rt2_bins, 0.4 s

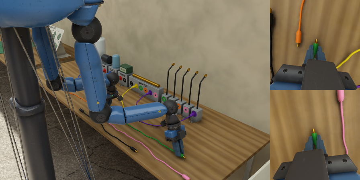R 388 -462 23, 0 -35 -94, -100 -1 0, 14. L 387 139 24, 0 34 -94, 100 -2 -1, 14. Base. Camera -422 -1090 822, 59 69 -43, 76 -65 0

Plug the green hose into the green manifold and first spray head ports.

0 130 132 173 121 128 162 255 131 124 173 133 127 78 255 128 128 128
